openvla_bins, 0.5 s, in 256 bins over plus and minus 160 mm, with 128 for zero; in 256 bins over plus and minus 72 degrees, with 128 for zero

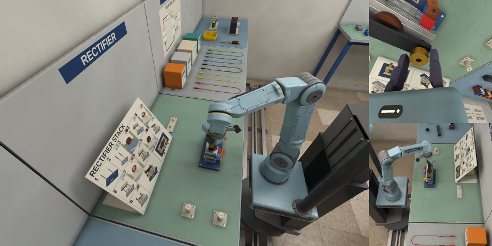R 131 103 794, 3 68 73, 49 62 -61, 39. Base. Camera 1684, -3 -69 -73

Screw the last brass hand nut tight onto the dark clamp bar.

134 121 135 125 67 63 137 128 128 128
